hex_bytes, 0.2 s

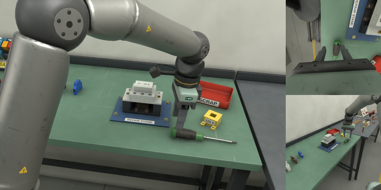R 120 452 586, -6 100 -1, -5 1 100, 49. Camera 535, 2 54 84, 100 -4 0

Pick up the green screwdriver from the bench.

7598928617E677B9DF7D3
